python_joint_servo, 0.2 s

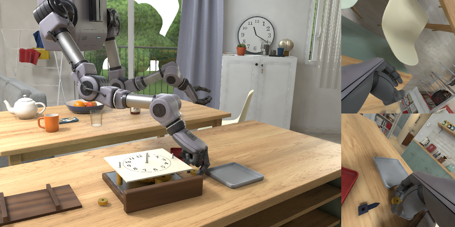R joints 34 11 56 10 -54 -2, 661 -378 874, 0 0 -100, 100 -8 0, 17, tips 15 30 124, 22 62 125, 5 62 125, -11 40 61, -27 38 56. L joints 4 4 111 154 69 34, 558 308 998, 84 55 4, -3 -2 100, 17, tips 15 -31 124, 22 -62 125, 5 -63 125, -12 -63 121, -32 -64 109. Torso joints 536. Base. Camera 891 -1374 1301, -29 93 -23, 95 31 2
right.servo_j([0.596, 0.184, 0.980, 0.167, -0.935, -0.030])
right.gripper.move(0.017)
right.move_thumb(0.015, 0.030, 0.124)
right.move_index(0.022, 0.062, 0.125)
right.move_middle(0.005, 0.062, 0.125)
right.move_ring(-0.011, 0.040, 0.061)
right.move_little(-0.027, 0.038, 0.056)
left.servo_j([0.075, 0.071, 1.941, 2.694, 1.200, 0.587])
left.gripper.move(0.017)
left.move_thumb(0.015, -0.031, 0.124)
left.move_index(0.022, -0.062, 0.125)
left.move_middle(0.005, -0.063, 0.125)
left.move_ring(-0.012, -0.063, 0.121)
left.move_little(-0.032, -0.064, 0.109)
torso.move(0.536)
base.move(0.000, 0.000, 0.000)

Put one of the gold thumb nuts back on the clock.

right.servo_j([0.582, 0.220, 1.104, 0.244, -1.049, -0.105])
right.gripper.move(0.002)
right.move_thumb(0.016, 0.046, 0.119)
right.move_index(0.021, 0.054, 0.123)
right.move_middle(0.005, 0.054, 0.122)
right.move_ring(-0.011, 0.040, 0.058)
right.move_little(-0.027, 0.038, 0.054)
left.servo_j([0.075, 0.069, 1.941, 2.693, 1.199, 0.587])
left.gripper.move(0.016)
left.move_index(0.021, -0.062, 0.125)
left.move_middle(0.005, -0.064, 0.125)
left.move_little(-0.032, -0.063, 0.109)
